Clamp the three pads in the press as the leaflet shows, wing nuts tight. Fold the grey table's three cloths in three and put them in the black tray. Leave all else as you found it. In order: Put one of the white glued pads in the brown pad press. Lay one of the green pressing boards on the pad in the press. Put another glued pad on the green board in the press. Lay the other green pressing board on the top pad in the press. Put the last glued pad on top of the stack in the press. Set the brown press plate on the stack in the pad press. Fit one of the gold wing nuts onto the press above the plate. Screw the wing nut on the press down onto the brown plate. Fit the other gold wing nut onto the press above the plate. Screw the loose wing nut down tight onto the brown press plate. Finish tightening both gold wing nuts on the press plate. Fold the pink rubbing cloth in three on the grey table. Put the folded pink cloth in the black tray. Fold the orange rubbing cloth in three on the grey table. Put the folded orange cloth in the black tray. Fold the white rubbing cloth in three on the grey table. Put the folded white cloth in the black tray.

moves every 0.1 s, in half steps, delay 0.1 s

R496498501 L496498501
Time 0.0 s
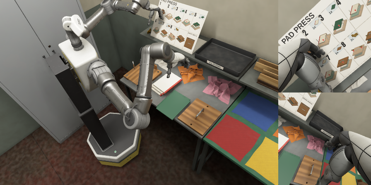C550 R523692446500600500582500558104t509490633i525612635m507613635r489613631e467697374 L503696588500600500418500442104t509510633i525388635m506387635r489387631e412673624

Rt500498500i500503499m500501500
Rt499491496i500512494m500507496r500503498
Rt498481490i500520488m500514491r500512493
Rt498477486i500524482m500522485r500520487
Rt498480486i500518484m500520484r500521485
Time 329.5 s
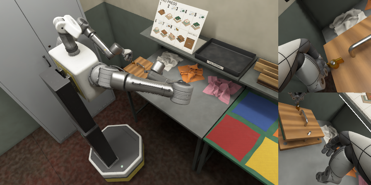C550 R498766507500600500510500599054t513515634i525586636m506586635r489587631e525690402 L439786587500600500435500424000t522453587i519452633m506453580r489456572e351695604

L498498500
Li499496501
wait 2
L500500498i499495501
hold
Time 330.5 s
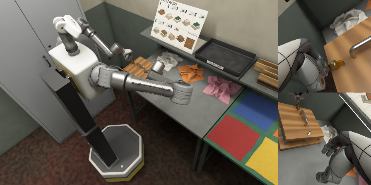C550 R498766507500600500510500599054t513515634i525586636m506586635r489587631e525690402 L439786588500600500435501424000t522453587i519451634m506453580r489456572e351696604

Li499494502
Li499494502
hold
Li499495501
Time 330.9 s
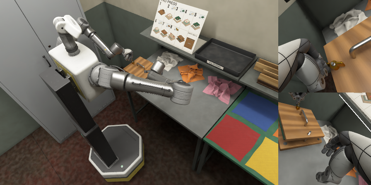C550 R498766507500600500510500599054t513515634i525586636m506586635r489587631e525690402 L439786587500600500435501424000t523452587i518448635m506453580r489456572e351696604

hold
hold
L498482500i499497501
L498458498i500498501
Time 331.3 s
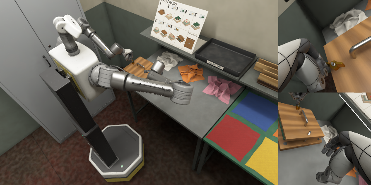C550 R498766507500600500510500599054t513515634i525586636m506586635r489587631e525690402 L439786588500600500435500424000t523452587i518448635m506453580r489456572e351695604

L500434500500502500500i500501500e496448510
L504418503500506500500
L509408508500512500500
L512402510500516500500
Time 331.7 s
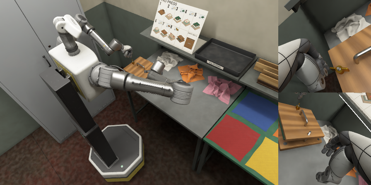C550 R498766507500600500510500599054t513515634i525586636m506586635r489587631e525690402 L440772588500600500432501426000t523452587i519449634m506453580r489456572e348684606

L514398514500520502500e485418504
L514396514500522502500e486414500
L516398515502524502500e488416496
L518400515504526503500e491418492
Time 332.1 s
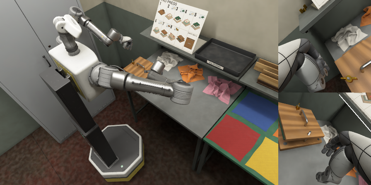C550 R498766507500600500510500599054t513515634i525586636m506586635r489587631e525690402 L443751591500600501422500437000t523452587i519449634m506453580r489456572e345667606

L519406519506528503500
L519416519510530504500
L515426519512530504500
L513434516509528506500
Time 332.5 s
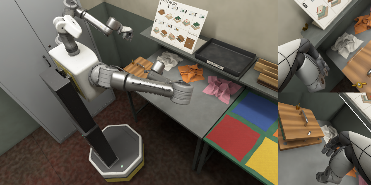C550 R498766507500600500510500599054t513515634i525586636m506586635r489587631e525690402 L447733595498600507411501454000t523452587i519449634m506453580r489456572e343653604

L512444514507524505500
L510450512508520503500
L509458510508516501500
L507466509506514501500e505472493
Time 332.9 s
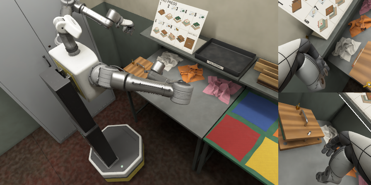C550 R498766507500600500510500599054t513515634i525586636m506586635r489587631e525690402 L450722599497599513405501470000t523452587i519449634m506453580r489456572e342646602

L503478507504510503500e507478495
L500488502
hold
hold
